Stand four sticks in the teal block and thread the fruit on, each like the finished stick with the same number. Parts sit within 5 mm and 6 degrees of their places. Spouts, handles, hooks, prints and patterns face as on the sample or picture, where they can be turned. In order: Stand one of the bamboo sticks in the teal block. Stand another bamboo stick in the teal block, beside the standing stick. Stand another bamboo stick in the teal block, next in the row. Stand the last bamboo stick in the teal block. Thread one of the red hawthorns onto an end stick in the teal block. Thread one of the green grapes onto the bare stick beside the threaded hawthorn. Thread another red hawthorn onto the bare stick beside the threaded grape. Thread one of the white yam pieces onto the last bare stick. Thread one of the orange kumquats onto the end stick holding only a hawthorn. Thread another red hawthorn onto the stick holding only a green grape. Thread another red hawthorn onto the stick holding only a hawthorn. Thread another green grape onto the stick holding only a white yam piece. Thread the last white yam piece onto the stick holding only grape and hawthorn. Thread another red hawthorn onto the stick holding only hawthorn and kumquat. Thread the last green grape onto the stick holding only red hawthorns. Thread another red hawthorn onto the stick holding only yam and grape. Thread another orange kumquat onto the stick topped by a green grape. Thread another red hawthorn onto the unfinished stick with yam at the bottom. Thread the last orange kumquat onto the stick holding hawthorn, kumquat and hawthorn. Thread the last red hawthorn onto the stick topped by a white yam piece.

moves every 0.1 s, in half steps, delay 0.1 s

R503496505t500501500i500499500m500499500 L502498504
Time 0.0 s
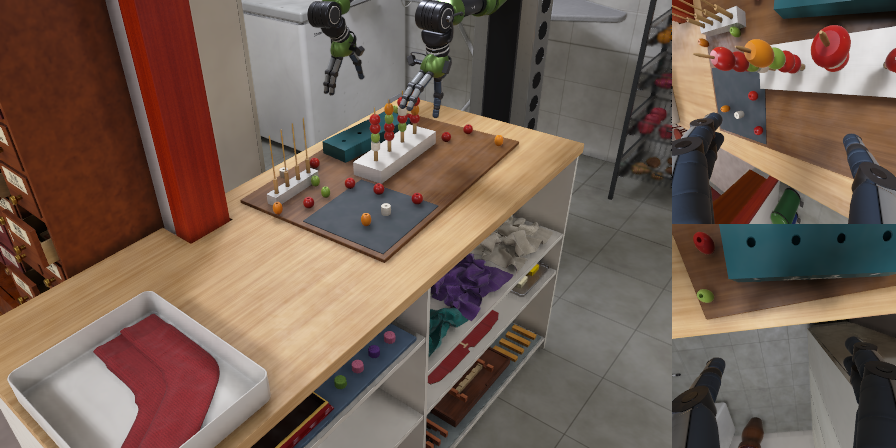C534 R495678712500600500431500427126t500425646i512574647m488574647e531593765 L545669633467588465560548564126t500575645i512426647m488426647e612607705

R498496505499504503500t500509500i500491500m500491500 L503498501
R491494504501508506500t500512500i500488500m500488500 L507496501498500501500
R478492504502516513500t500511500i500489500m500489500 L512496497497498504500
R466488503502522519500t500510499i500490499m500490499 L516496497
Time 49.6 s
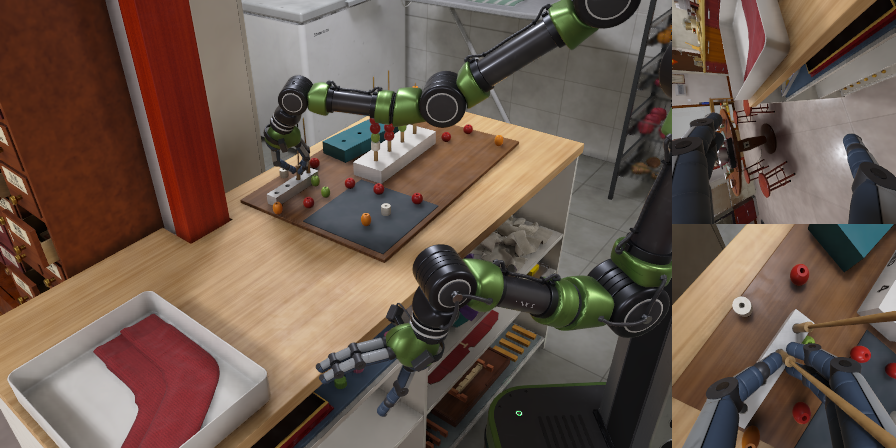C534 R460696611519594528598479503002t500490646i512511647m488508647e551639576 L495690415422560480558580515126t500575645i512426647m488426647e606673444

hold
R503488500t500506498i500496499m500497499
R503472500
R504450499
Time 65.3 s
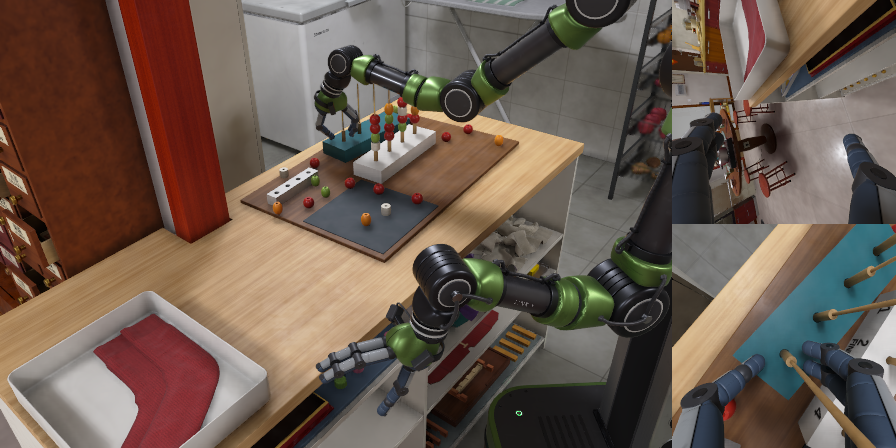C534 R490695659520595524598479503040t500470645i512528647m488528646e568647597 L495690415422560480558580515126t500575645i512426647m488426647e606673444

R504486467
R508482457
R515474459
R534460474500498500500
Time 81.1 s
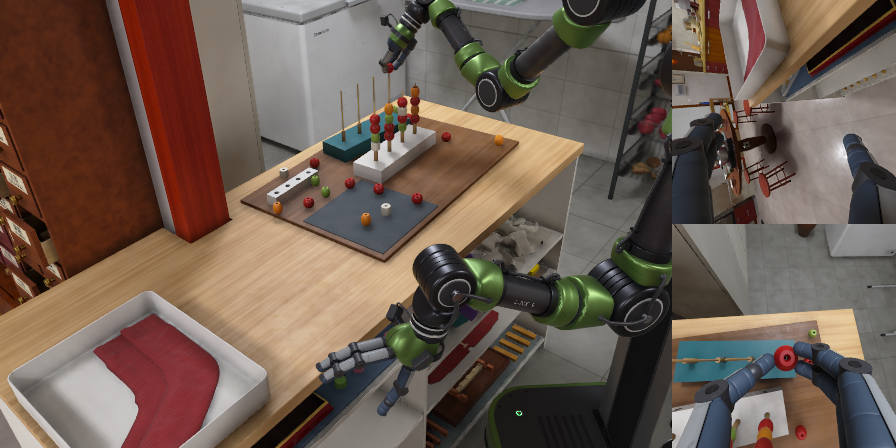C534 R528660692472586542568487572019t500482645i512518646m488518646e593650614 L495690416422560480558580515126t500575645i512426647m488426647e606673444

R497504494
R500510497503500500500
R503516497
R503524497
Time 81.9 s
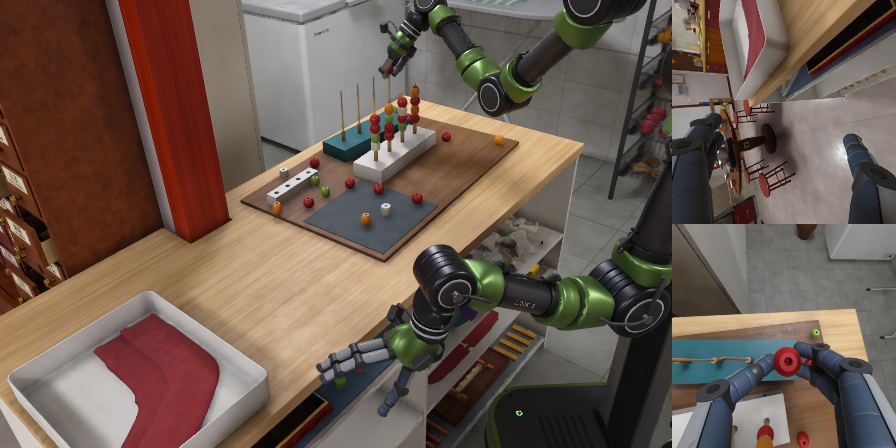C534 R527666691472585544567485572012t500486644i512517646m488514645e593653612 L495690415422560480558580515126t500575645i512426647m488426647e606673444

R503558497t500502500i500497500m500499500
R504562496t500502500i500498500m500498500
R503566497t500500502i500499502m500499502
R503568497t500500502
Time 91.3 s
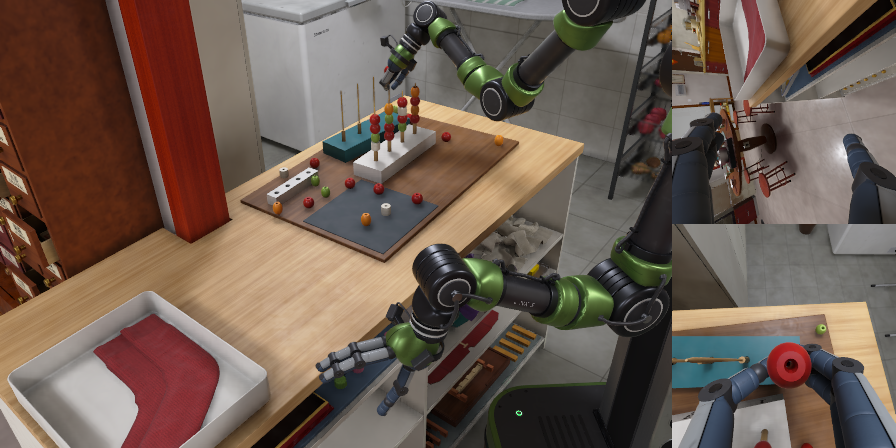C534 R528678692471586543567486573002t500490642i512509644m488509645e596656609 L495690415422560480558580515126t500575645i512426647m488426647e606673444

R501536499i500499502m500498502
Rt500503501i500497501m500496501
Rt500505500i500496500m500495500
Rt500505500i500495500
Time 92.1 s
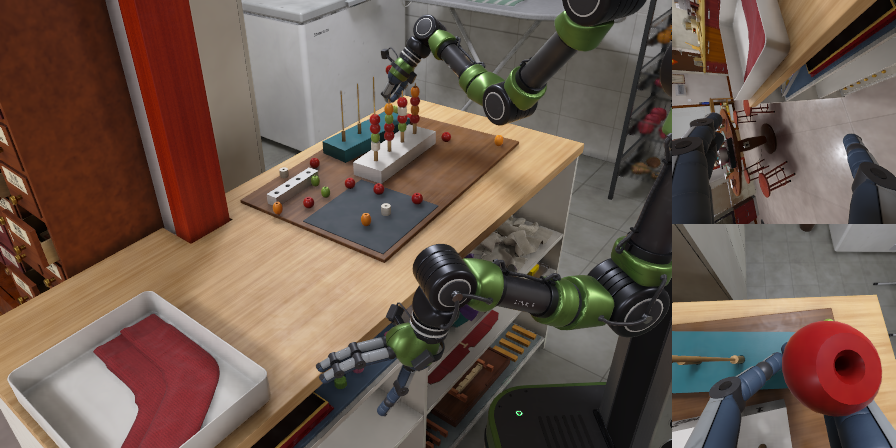C534 R528684692472586543567486573000t500492646i512507647m488505647e596657608 L495690415422560480558580515126t500575645i512426647m488426647e606673444

Rt500481500i500519500m500518500
Rm500514499
hold
hold
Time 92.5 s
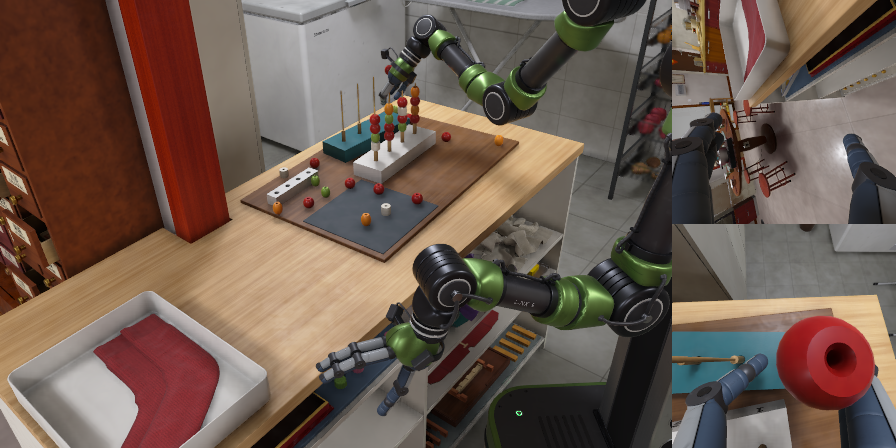C534 R528684692472586543567486573035t500472646i512526647m488524647e596657608 L495690416422560480558580515126t500575645i512426647m488426647e606673444

Rm500502500
R504490496
R507478493
R507464493
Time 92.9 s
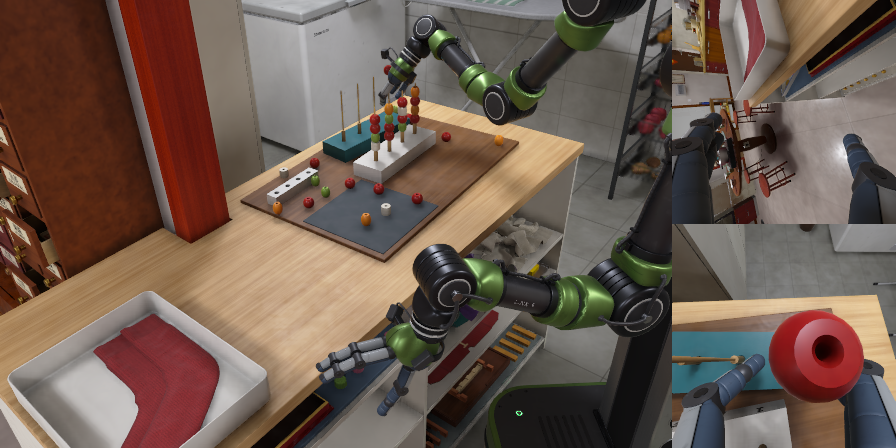C534 R528683692472586543567486573041t500470646i512528647m488528646e596657608 L495690416422560480558580515126t500575645i512426647m488426647e606673444

R508454494
R506442497
R504432499
R504418499
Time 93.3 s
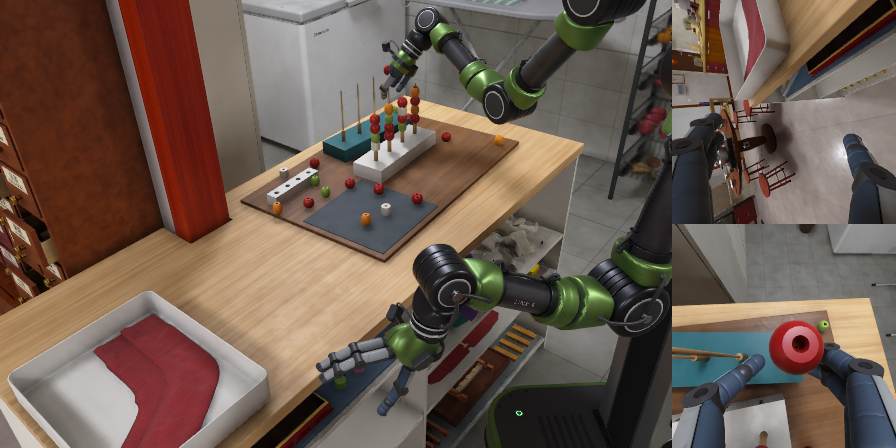C534 R529676691471586543567486573041t500470646i512528647m488528646e596655609 L495690416422560480558580515126t500575645i512426647m488426647e606673444

R504404499
R501406499
R499418501
R497440503
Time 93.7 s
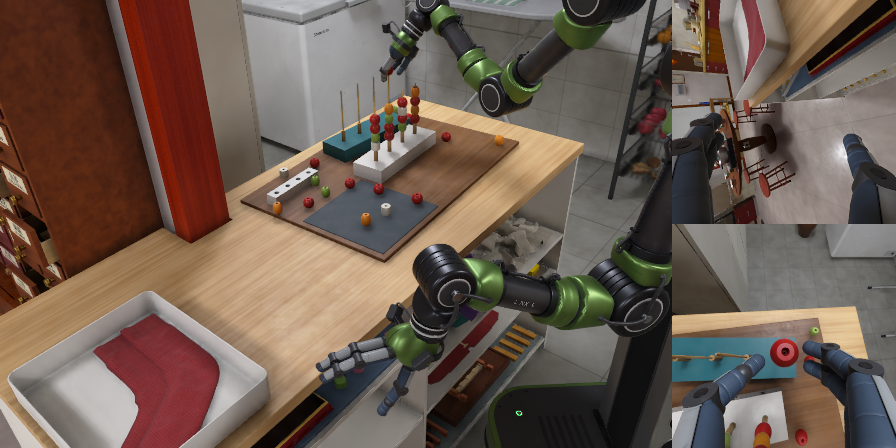C534 R529661691471586543567486572041t500470646i512528647m488528646e593651614 L495690416422560480558580515126t500575645i512426647m488426647e606673444

R497456503
R499472501
hold
R501494499
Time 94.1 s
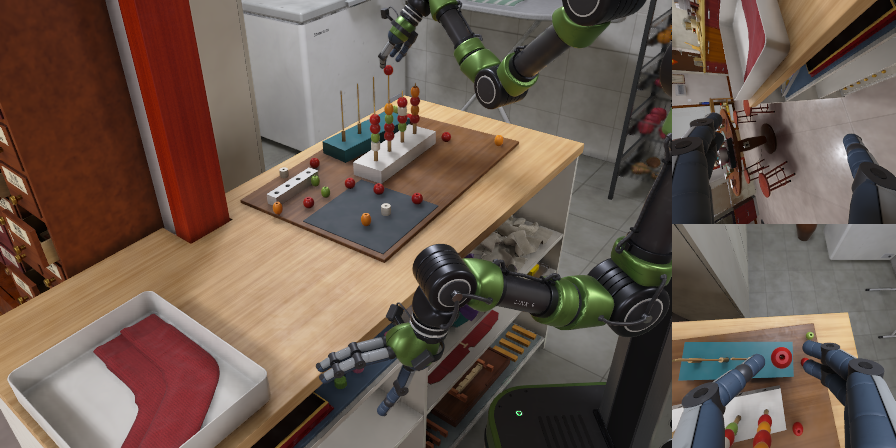C534 R528655692472586543567486573041t500470646i512528647m488528646e592649616 L495690416422560480558580515126t500575645i512426647m488426647e606673444

hold
hold
Rt500507500i500493500m500494500
Rt500513500i500487500m500488500
Rt500513500i500487500m500488500
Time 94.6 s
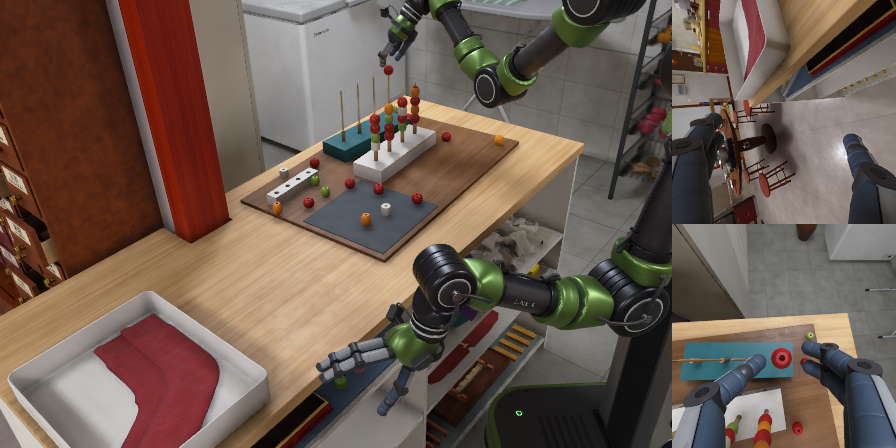C534 R528654692472586543567486573030t500476646i512523647m488524647e592649616 L495690416422560480558580515126t500575645i512426647m488426647e606673444

Rt500512500i500487500m500488500
Rt500506500i500494500m500495500
Rt500504500i500495500m500495500
Rt500504499i500497499
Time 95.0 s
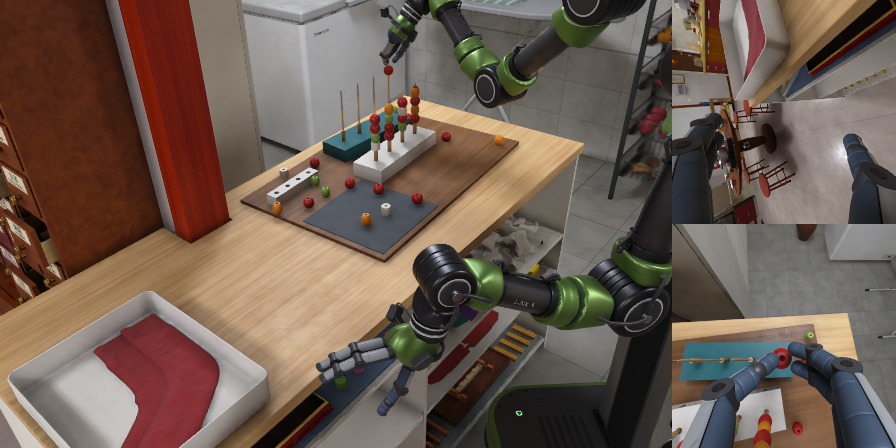C534 R528654692472586543567486573009t500487646i512512647m488514647e592649616 L495690416422560480558580515126t500575645i512426647m488426647e606673444

Rt500501500m500499500
R501498499i500499500m500498500
R499498504
R497500509
R496504513
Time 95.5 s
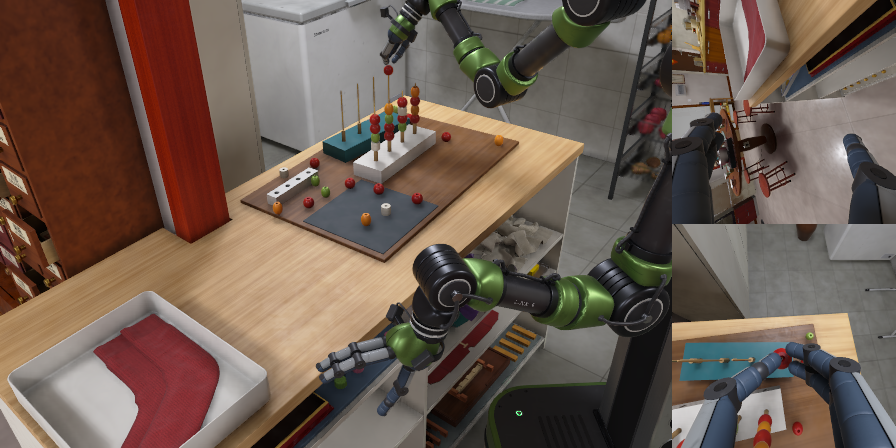C534 R528654692472586543567486573005t500488646i512510647m488511647e592648616 L495690416422560480558580515126t500575645i512426647m488426647e606673444

R497506511
R500510508
R500512503
R501514499
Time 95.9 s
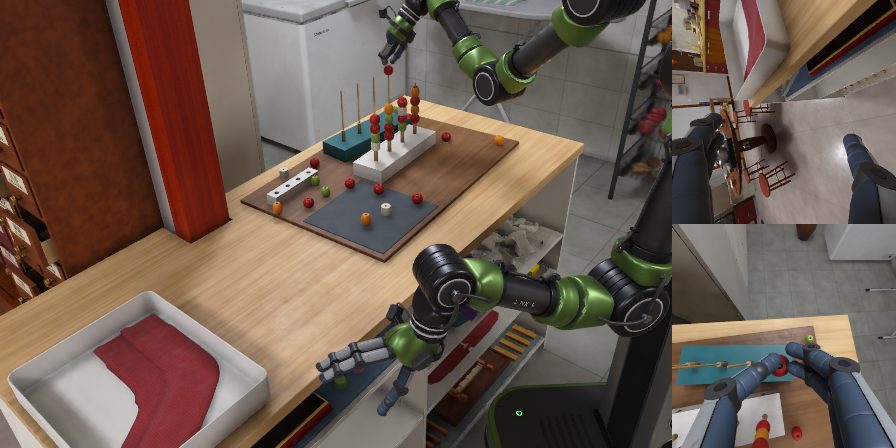C534 R527656695472586543567486573005t500488646i512510647m488511647e591647617 L495690416422560480558580515126t500575645i512426647m488426647e606673444

R503512497
R503512497
R503514497
R501516499
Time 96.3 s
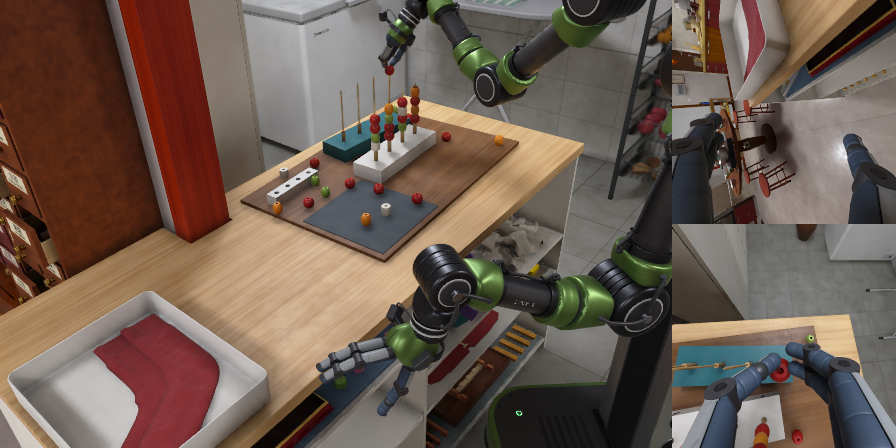C534 R527658695471586543567486573005t500488646i512510647m488511647e592648617 L495690415422560480558580515126t500575645i512426647m488426647e606673444

R501518499
hold
hold
Rt500499500m500497499
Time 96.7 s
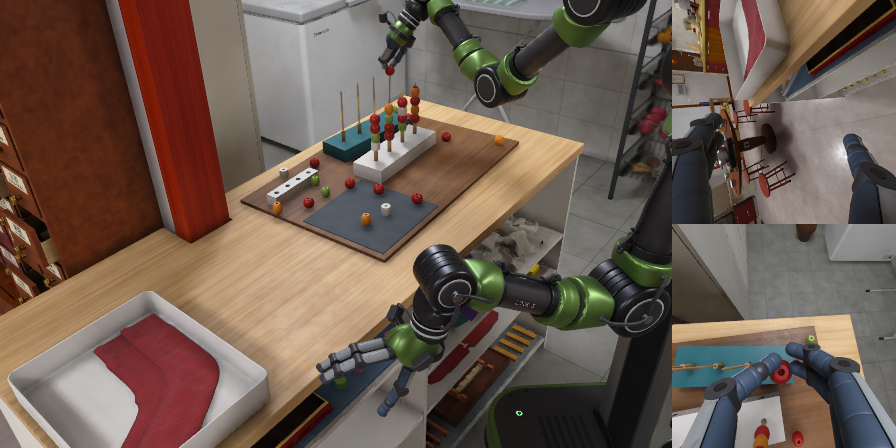C534 R527659695471585543567486572006t500489645i512510647m488513647e592649616 L495690415422560480558580515126t500575645i512426647m488426647e606673444

Rm500496499
hold
Rt500498500i500502500m500497499
R503506497
R503502497t500498500
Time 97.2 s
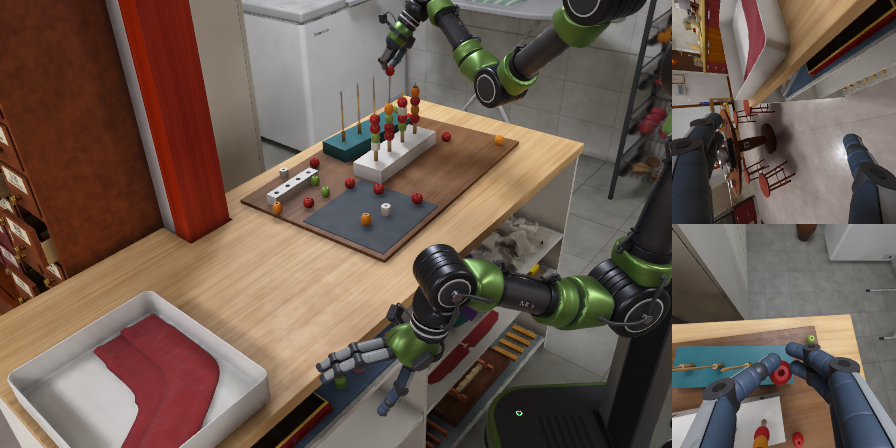C534 R527659695471585543567486572007t500488645i512511647m488513647e592649616 L495690415422560480558580515126t500575645i512426647m488426647e606673444

R503500497
R503498497t500498501m500498499
R504492496499502499500
R504486496497506500500
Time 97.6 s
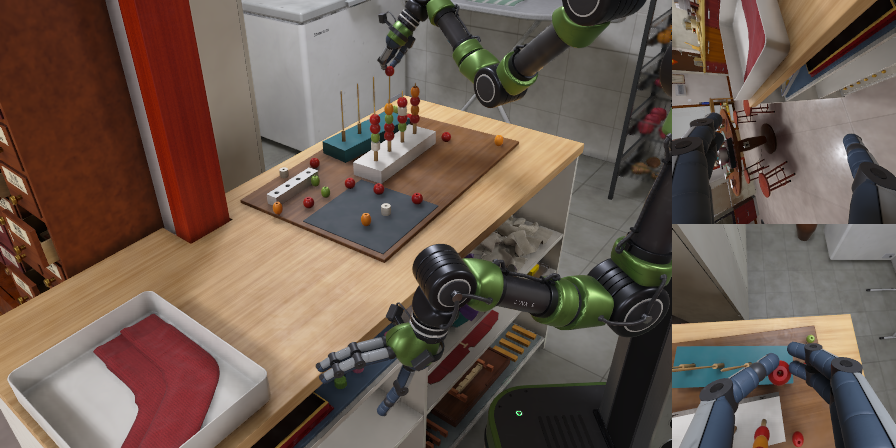C534 R527659695471586543567486572009t500486645i512512647m488512647e592648616 L495690416422560480558580515126t500575645i512426647m488426647e606673444

R503482494493514501500
R503482494489522500500m500501500
R503482491484530502500t500501500
R503486491482536502500
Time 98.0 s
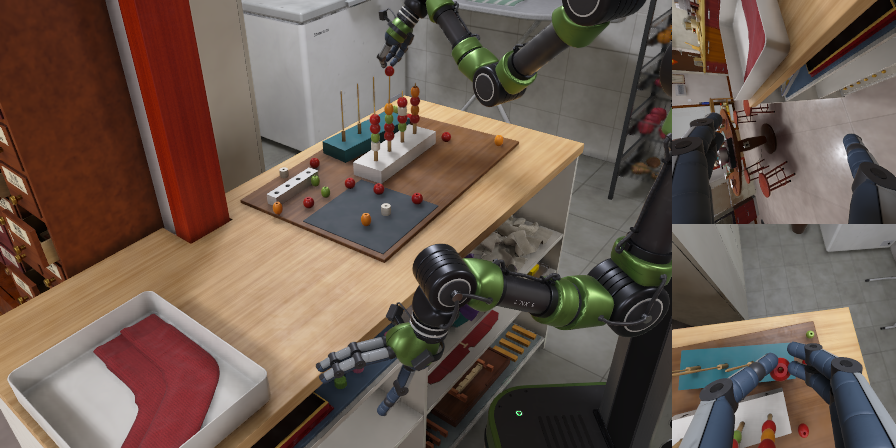C534 R527657694475588541573489567010t500485646i512512647m488511646e591648617 L495690416422560480558580515126t500575645i512426647m488426647e606673444

R503490491480542500500
R501494493477542500500
R501494493477544500500
R503496491479542502500
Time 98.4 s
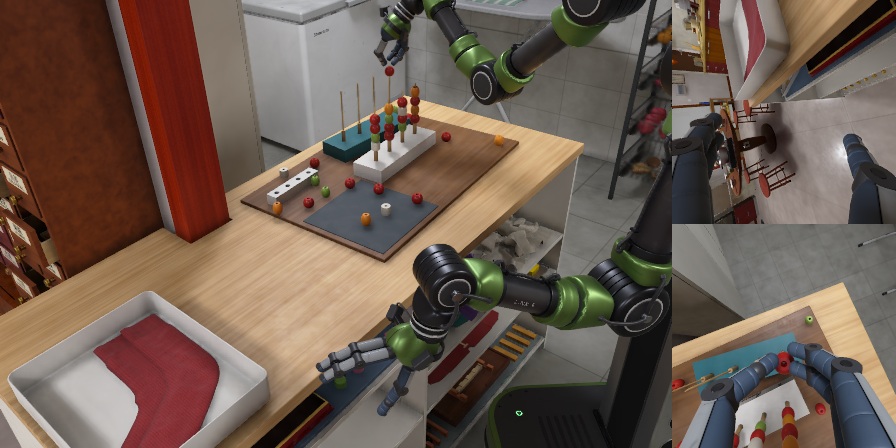C534 R527656693484592535587497549009t500486646i512512647m488512646e590647617 L495690416422560480558580515126t500575645i512426647m488426647e606673444

R503496491480542500500
R503496491479542502500
R504496493480542500500
R504498493480540500500
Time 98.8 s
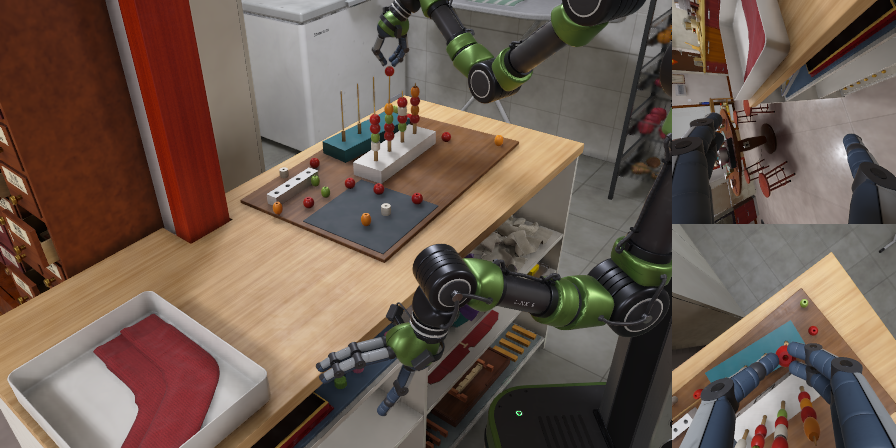C534 R528656692491596526596502526009t500486646i512512647m488512646e588646618 L495690416422560480558580515126t500575645i512426647m488426647e606673444

R504498496486530500500
hold
hold
hold
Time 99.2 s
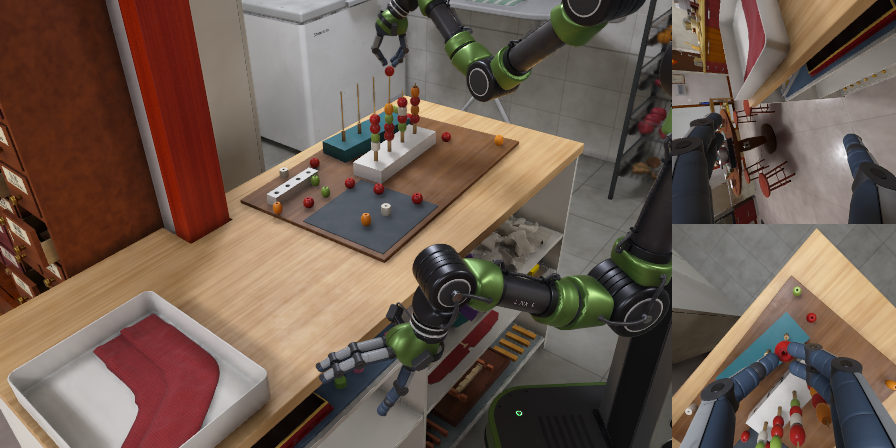C534 R528656692495598520599503511009t500486646i512512647m488512646e588645618 L495690416422560480558580515126t500575645i512426647m488426647e606673444

hold
R503502494
R501508493501502501500
R501514493
R501516496
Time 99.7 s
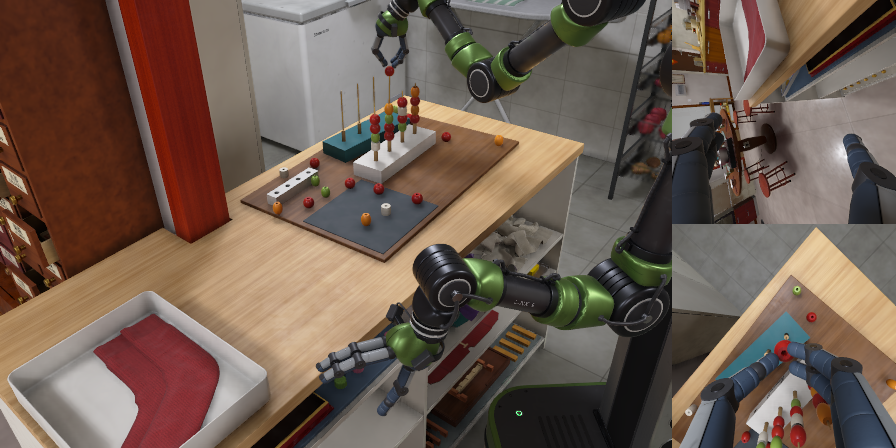C534 R528657691494598520599504510009t500486646i512512647m488512646e588646617 L495690416422560480558580515126t500575645i512426647m488426647e606673444

R501516499
R503516500
R503518500
R503520500
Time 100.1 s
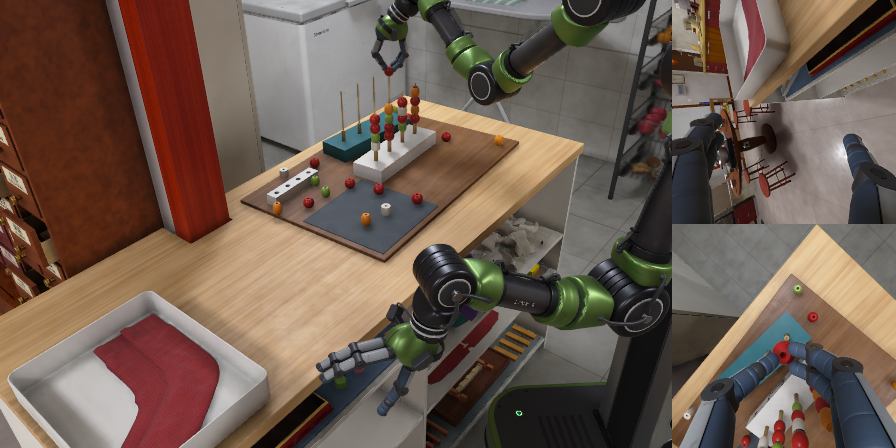C534 R528659691494598521599504509009t500486646i512513647m488512646e588647616 L495690415422560480558580515126t500575645i512426647m488426647e606673444

Ri500499499
R501516499t500501500i500498499
Ri500497499
Rt500502499
Ri500496499
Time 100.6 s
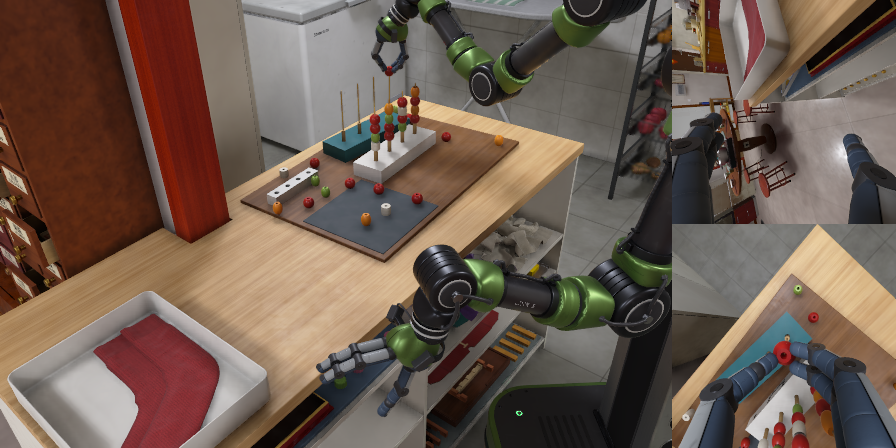C534 R528660691494598521599504509012t500485645i512515647m488513646e588647616 L495690415422560480558580515126t500575645i512426647m488426647e606673444

R503512500t500503499i500495499
R501508499t500504499i500497499m500498500
R500500497t500506498i500495498m500496499
R500494497
R500490497
R500492497
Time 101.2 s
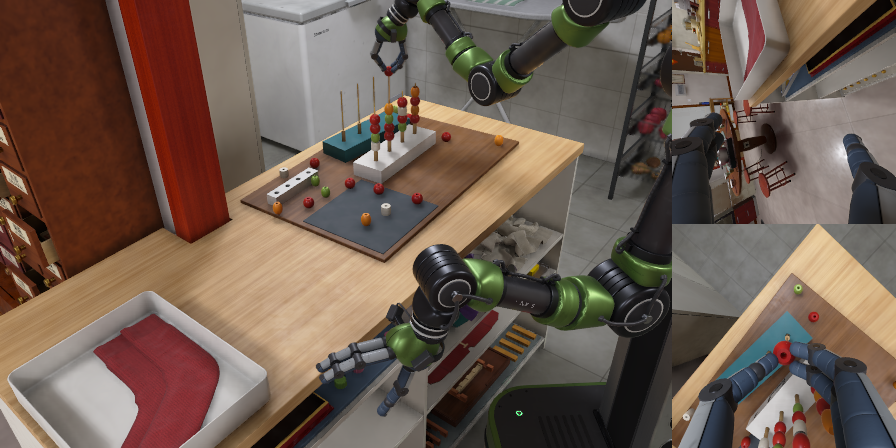C534 R527660691494598521599504509011t500485645i512515647m488512647e588647616 L495690416422560480558580515126t500575645i512426647m488426647e606673444

R500498497
R503504497
R501510499
R503514500
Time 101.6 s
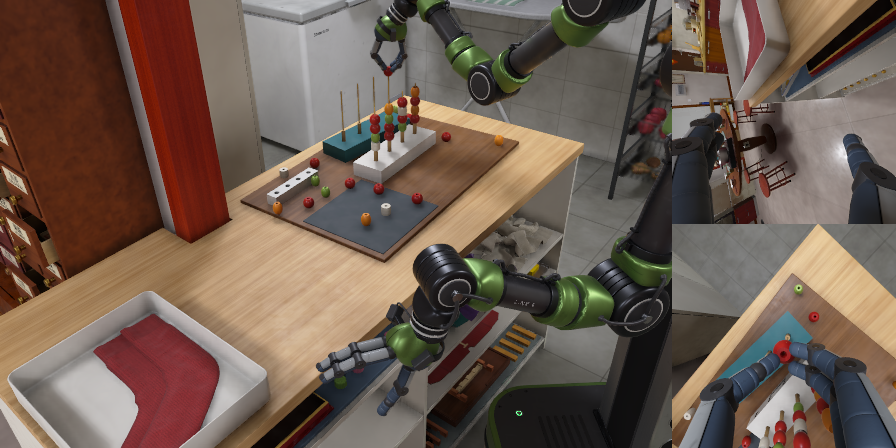C534 R527659691494598521599504509009t500487645i512514646m488511646e588647616 L495689415422560480558580515126t500575645i512426647m488426647e606673444

R503518500
R503522500
R503522500
R503522500
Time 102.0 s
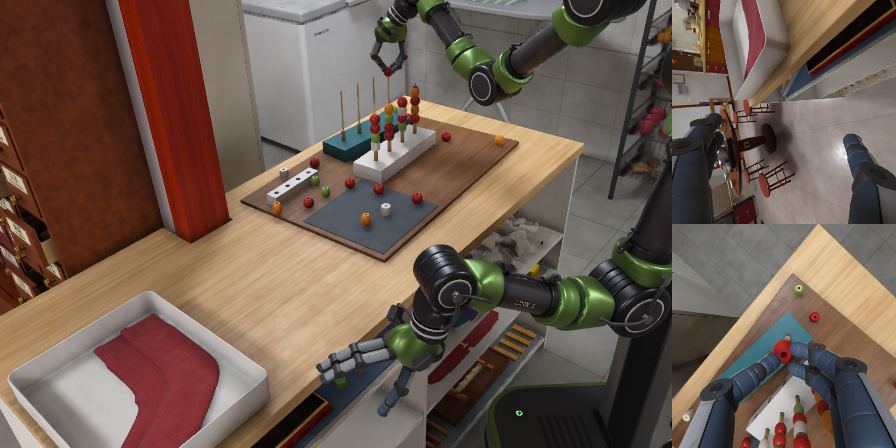C534 R527660691494598521599504510008t500488644i512515646m488511646e588647616 L495690415422560480558580515126t500575645i512426647m488426647e606673444

hold
hold
hold
Rt500502500i500493498
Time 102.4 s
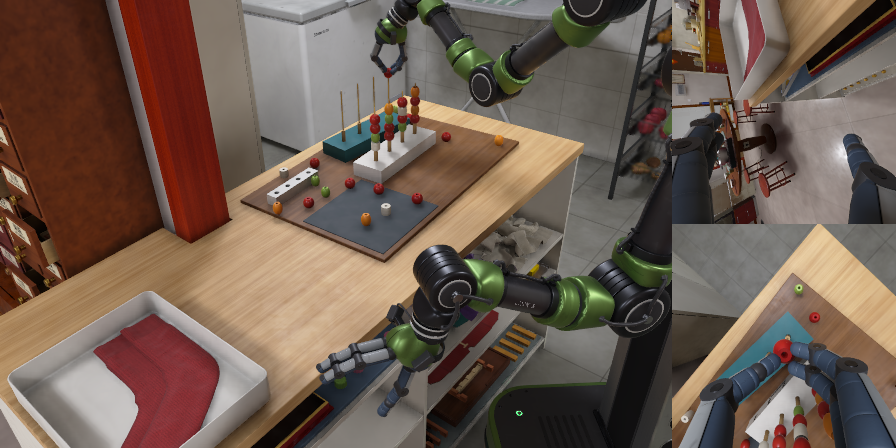C534 R527661691494598521599504510008t500488644i512515646m488511646e588647616 L495690415422560480558580515126t500575645i512426647m488426647e606673444

hold
R503512500
R500504500
R500496500
R500490500
R500488500m500498499
R501492499
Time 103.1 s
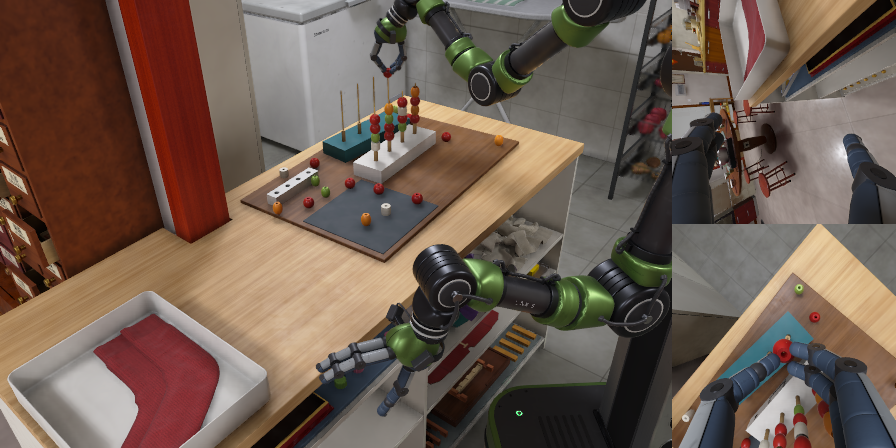C534 R527661691494598521599504509007t500487645i512514646m488510646e588647616 L495690416422560480558580515126t500575645i512426647m488426647e606673444

R503502497i500496499
R503510497t500503499
R501518499
R501526499
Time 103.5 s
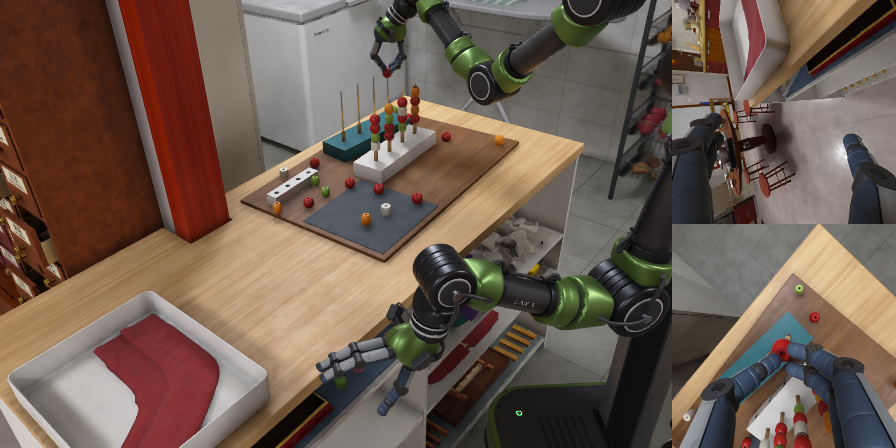C534 R527660691494598521599504509005t500488644i512512646m488509645e588647616 L495689415422560480558580515126t500575645i512426647m488426647e606673444

R501534499
R503542500
R503548500
R504556501
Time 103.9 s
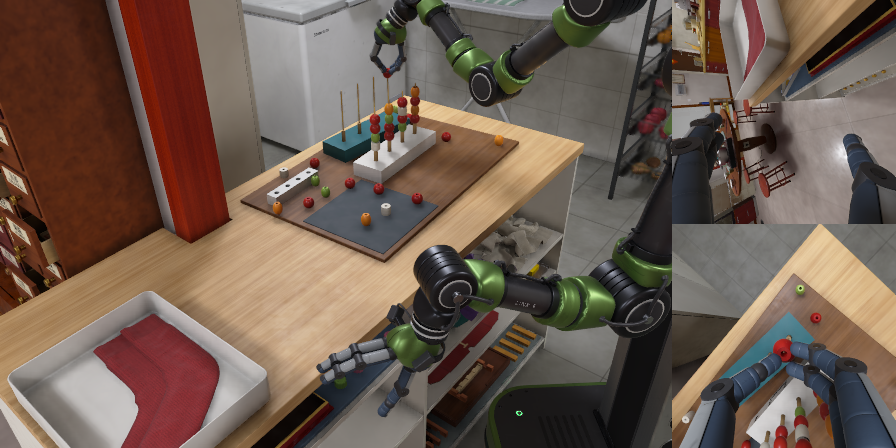C534 R527662691493597522599505510006t500489644i512516647m488509645e588648615 L495690415422560480558580515126t500575645i512426647m488426647e606673444

R504560501
R504560501
R504556501
R504550501
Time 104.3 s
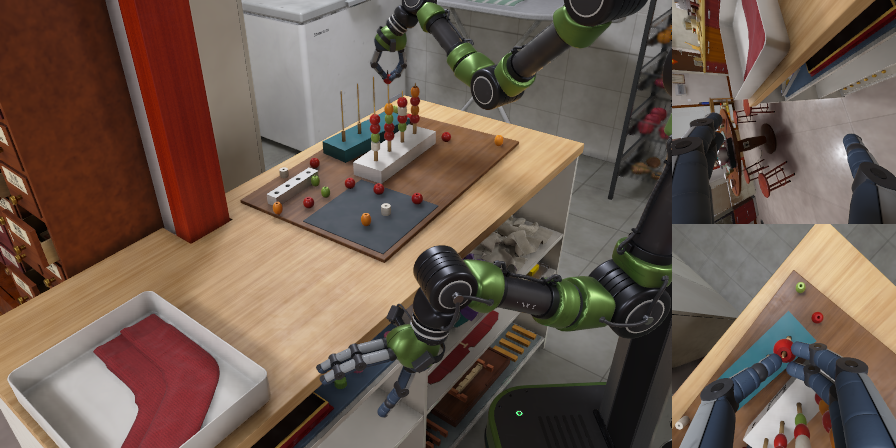C534 R527667691494597522599504510007t500489644i512516647m488509645e589649614 L495690415422560480558580515126t500575645i512426647m488426647e606673444

R504544501
hold
R504530501
hold
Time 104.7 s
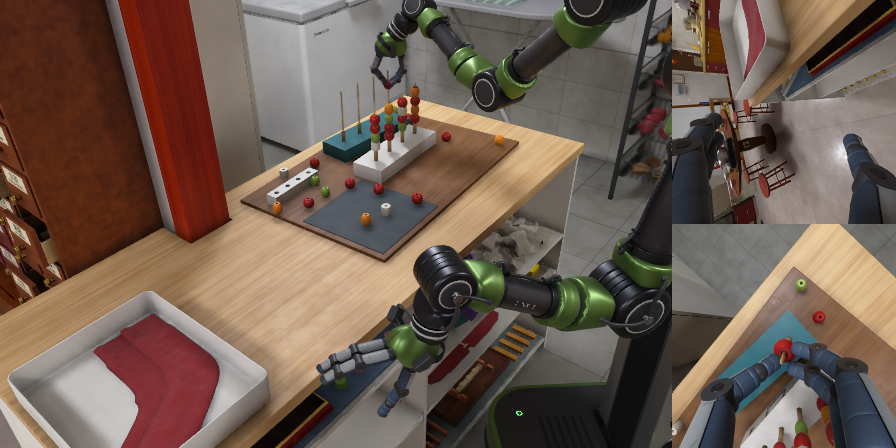C534 R527671691494597522599504510007t500489644i512516647m488510645e590650613 L495690415422560480558580515126t500575645i512426647m488426647e606673444

hold
hold
R503524500
hold
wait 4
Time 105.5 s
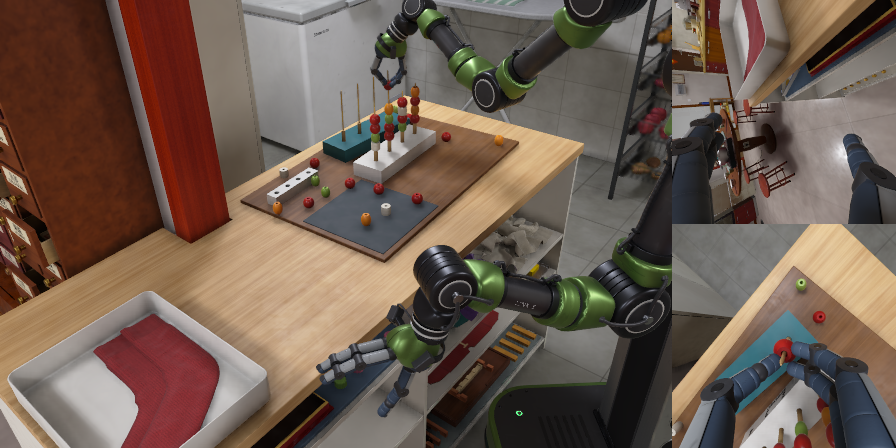C534 R527671691494597522599504510007t500489644i512516647m488510645e590650613 L495690415422560480558580515126t500575645i512426647m488426647e606673444

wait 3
R504528501
R504536501
R504544501
R503552500
R503558500
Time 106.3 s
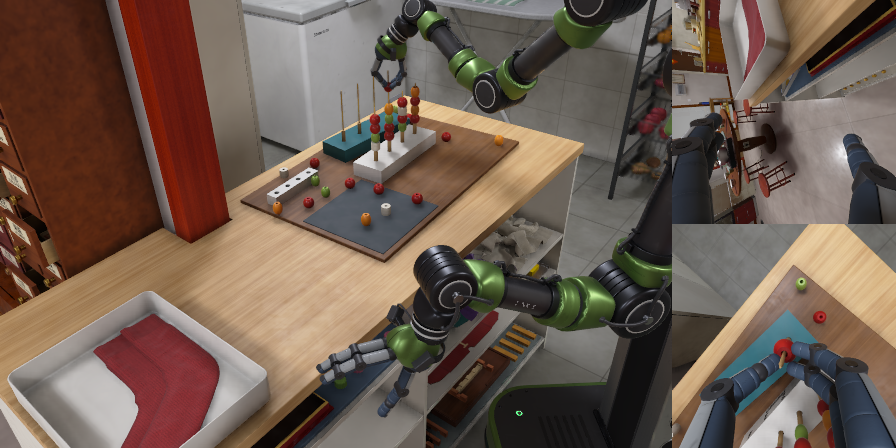C534 R527674691494597522599504510007t500489644i512516647m488510645e590651613 L495690415422560480558580515126t500575645i512426647m488426647e606673444

R503564500
R503566500
R503566500
R503564500
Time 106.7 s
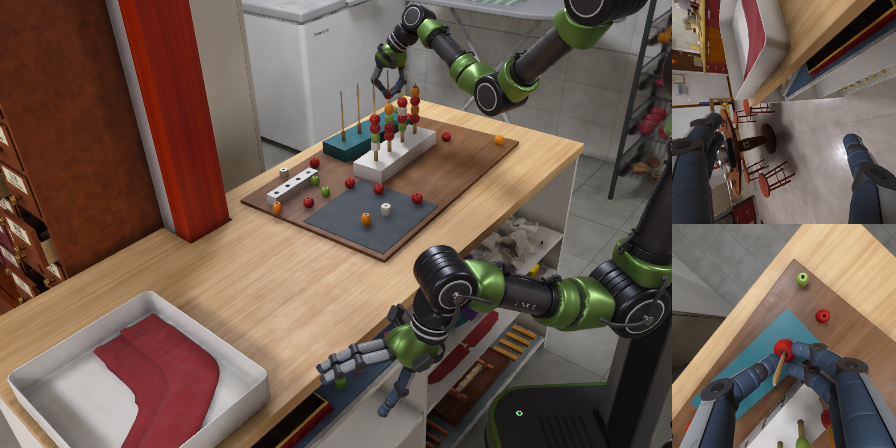C534 R527680691494597522599504510007t500489644i512517647m488510645e591652612 L495690415422560480558580515126t500575645i512426647m488426647e606673444

R506560500
R506552500
R504544501
R503536500
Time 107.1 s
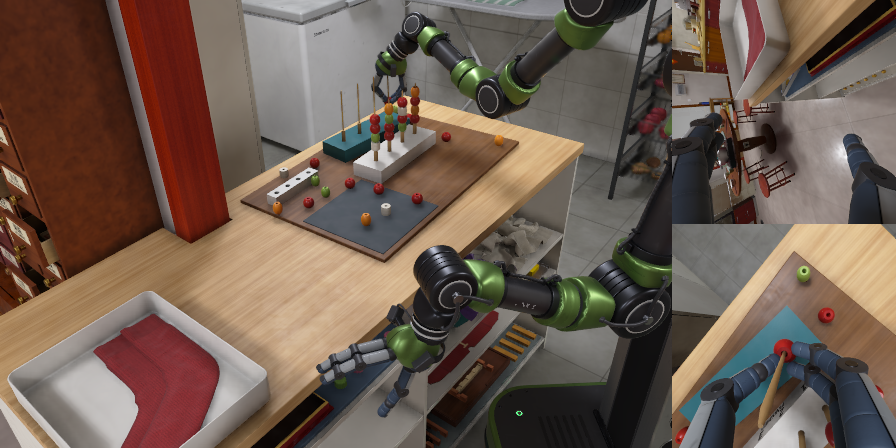C534 R527685691494597522599504510007t500489644i512517647m488510645e592653610 L495690415422560480558580515126t500575645i512426647m488426647e606673444

hold
hold
hold
hold
hold
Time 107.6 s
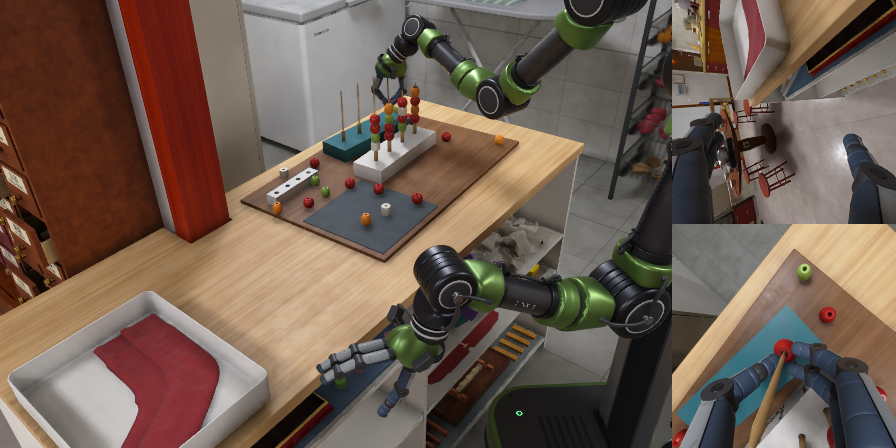C534 R527686691494597522599504510007t500489644i512517647m488510645e592653610 L495690415422560480558580515126t500575645i512426647m488426647e606673444

R504526501
R504530501
R504532501
R503532500
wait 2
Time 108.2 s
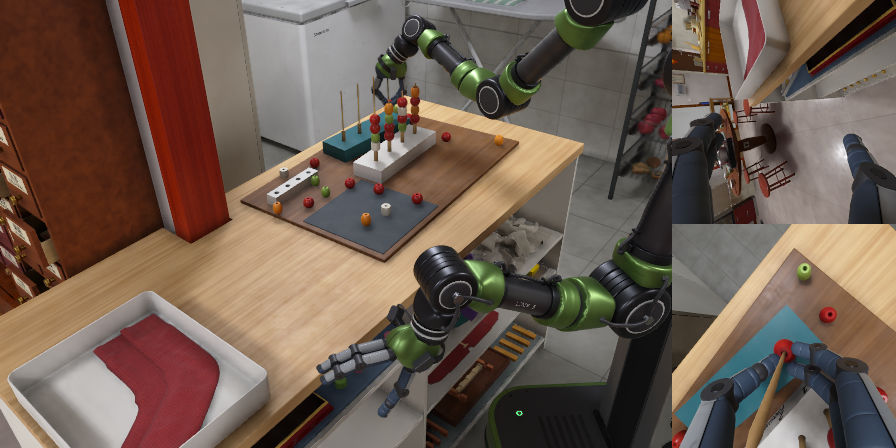C534 R527687691494597522599504510007t500489643i512517647m488510645e592653610 L495690415422560480558580515126t500575645i512426647m488426647e606673444

hold
R504518501t500501500i500496499
R504510501t500501500i500499500m500500501
R504504501t500498500i500501500m500502500
R504498501t500497500i500503500m500503500
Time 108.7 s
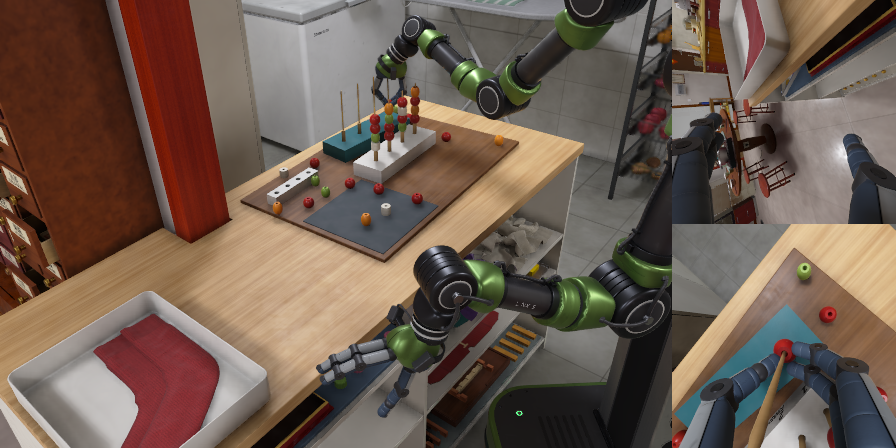C534 R527687691494597521599504510007t500489643i512517647m488510646e592653610 L495690415422560480558580515126t500575645i512426647m488426647e606673444

R504486501t500495501i500504500m500505500
R506474503503500503500t500490501i500508500m500511500
R509454517509502508500t500482502i500512500m500515501
R515440531517504514500t500486501i500508500m500513501
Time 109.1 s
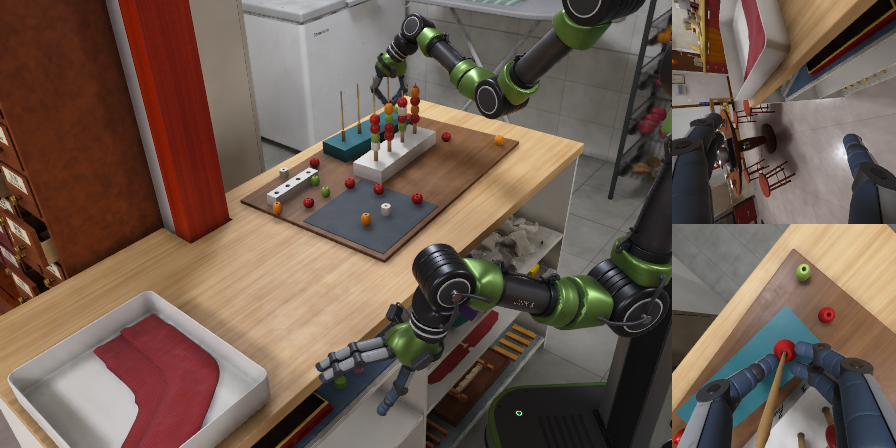C534 R527684692494597521599504509021t500482644i512523647m488517645e592653610 L495689416422560480558580515126t500575645i512426647m488426647e606673444

R519422549524506521500t500492501i500504500
R525410558531508525500
R529396553533510529500
R527390535533512532500m500501500
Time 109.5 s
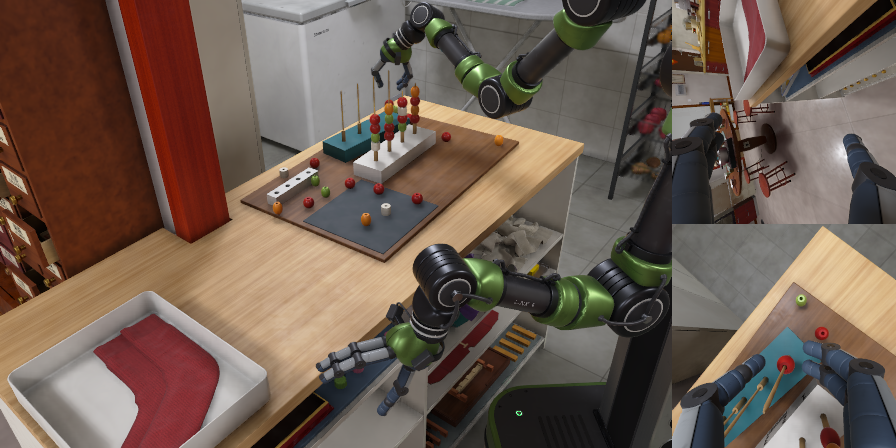C534 R530672701484592535599515507040t500471645i512529647m488527646e596654611 L495689416422560480558580515126t500575645i512426647m488426647e606673444

R513396490520510534500m500501500
R497414443507508532500
R479440404493502530500
R466464383485500524500
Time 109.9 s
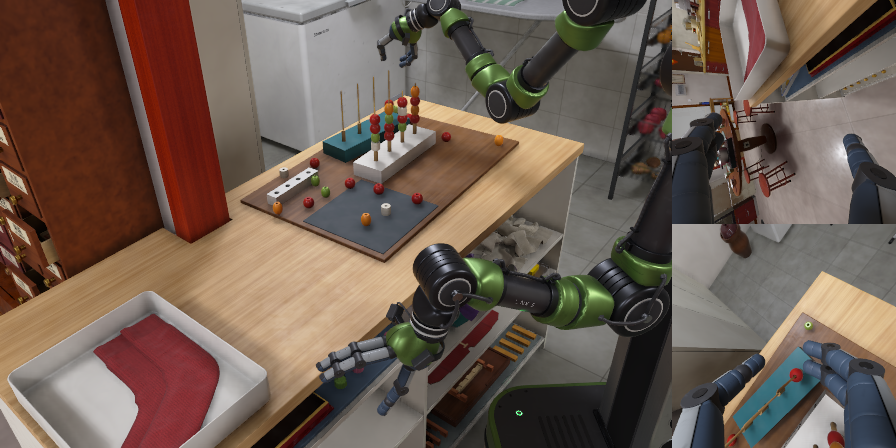C534 R532657701471584546595530505041t500471645i512529647m488528646e598657608 L495689416422560480558580515126t500575645i512426647m488426647e606673444

R455484377479496516500
R446496378480494509500
R438508383482492502500
R432516386484492496500
